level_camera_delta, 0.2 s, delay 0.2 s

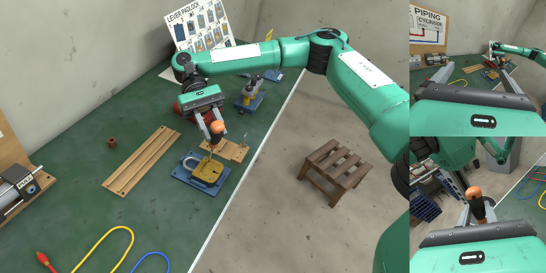R 59 473 495, 40 36 -84, -92 14 -38, 32. L -84 360 66, -22 7 97, 96 -15 23, 110. Base. Camera 675, 5 70 71, 100 -7 0

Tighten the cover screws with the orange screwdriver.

R499497496488519502468 L501500500500500500500 B500500500
